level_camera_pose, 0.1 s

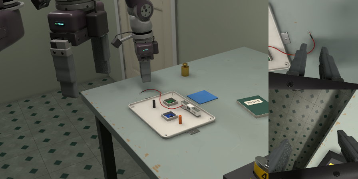R -101 221 540, 0 100 0, 44 0 90, 94. L 1 433 1029, 0 100 0, -12 0 99, 28. Camera 486, -4 42 91, 100 9 0
R475555385500600500544500590094 L500608507500600500488500599028

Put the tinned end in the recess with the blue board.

L501610507
